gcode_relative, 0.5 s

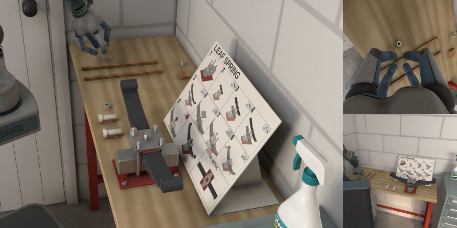R 497 106 75, 41 -3 -91, -6 -100 1, 29, tips 0 -24 157, 24 0 158, 0 24 158, -24 0 158. Base. Camera -388 -1307 913, 55 62 -56, 77 -64 5

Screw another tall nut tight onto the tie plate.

G91 G1 X24.2 Y8.9 Z-7.4 A0.5 B8.0 C0.0 S28.5
